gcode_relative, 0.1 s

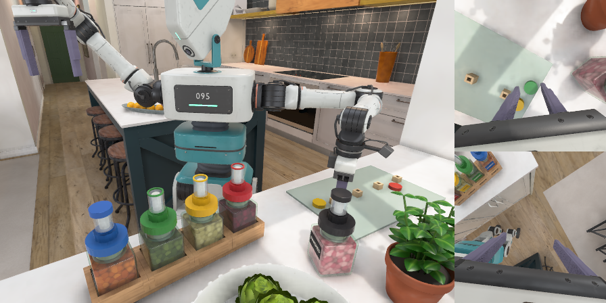R 342 -378 409, 0 0 -100, 0 -100 0, 128. L 350 439 48, 0 -1 -100, 95 -30 0, 57. Base. Camera 1050 235 500, -91 -15 -39, -16 99 0

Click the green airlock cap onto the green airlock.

T2 G91 G1 X-0.4 Y-1.5 Z-7.0 A0.3 B0.0 C0.0 S56.5
